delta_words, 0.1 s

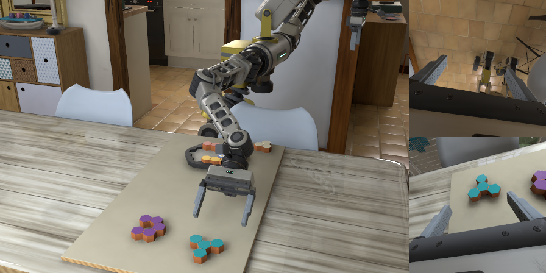R 31 581 856, -27 50 -82, -95 0 32, 106. L 635 397 1855, 0 100 0, -43 0 -90, 110. Base. Camera 645, 0 40 91, 100 1 0

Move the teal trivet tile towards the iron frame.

R left 19 away 4 cw 1 L right 1 near 3 tipaway 0 B500500507
